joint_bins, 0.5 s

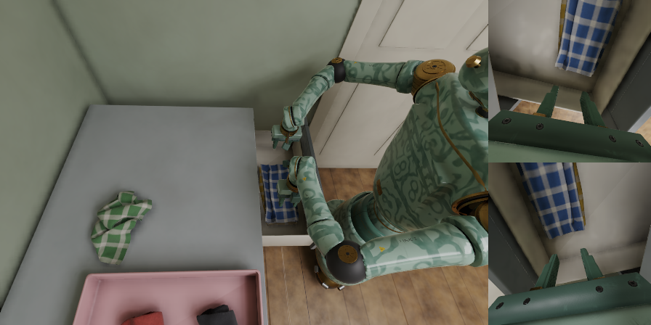R joints 76 36 -83 98 96 -108 -2, 513 -185 747, 5 -11 -99, 99 16 4, 42. L joints 85 21 -96 97 102 -104 30, 474 78 747, 1 11 -99, -99 -16 -3, 42. Torso joints 231. Base. Camera 636 477 1590, 2 -55 -84, -99 -13 6

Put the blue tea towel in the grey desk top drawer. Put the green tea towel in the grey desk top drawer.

152 138 132 149 160 112 143 97 155 136 133 150 155 117 142 98 128 128 128 128
